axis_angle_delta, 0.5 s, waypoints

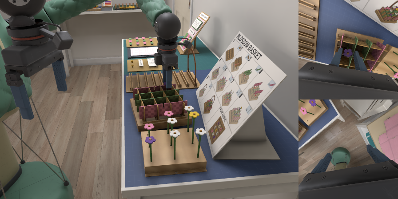R 645 -362 266, 0 0 -100, 0 -100 0, 110. L 812 95 108, 0 0 -100, 45 -89 0, 36. Camera 985 -756 516, -24 84 -48, 96 26 -3

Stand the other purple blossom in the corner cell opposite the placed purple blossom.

right position: 0.0 -0.1 0.0
left position: 0.6 -6.8 3.8; rotation: 0.03 0.09 -1.00 1.2; gripper: 3.9
